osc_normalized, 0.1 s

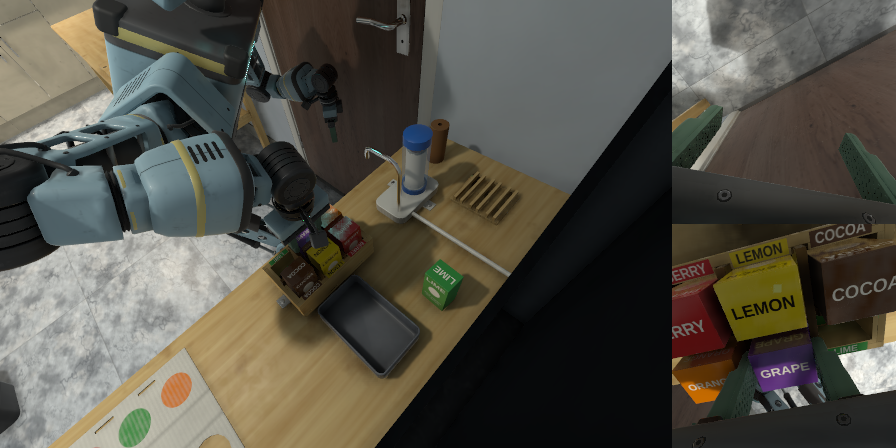R 280 -400 875, -9 11 -99, -75 -67 0, 49. L 319 252 631, 0 0 -100, 0 100 0, 110. Base. Camera 412 -752 1399, -11 58 -81, 99 -3 -15

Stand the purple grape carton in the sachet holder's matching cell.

[0.000, -0.001, 0.020, 0.000, 0.000, 0.000, 0.08, 0.000, 0.000, 0.000, 0.000, 0.000, 0.000, -1.00, 0.000, 0.000, 0.000]
